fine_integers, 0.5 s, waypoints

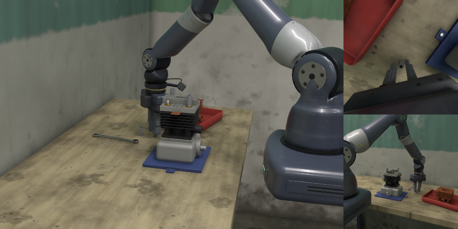R 518 -268 787, 0 0 -100, -68 74 0, 26. Base. Camera 203 1101 1238, 18 -94 -27, -98 -20 3
51807,-26821,78682,-11404,29236,-39,2607,0,0,0

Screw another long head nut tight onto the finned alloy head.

51779,-26827,78716,-11399,29234,-48,7,41,45,-3
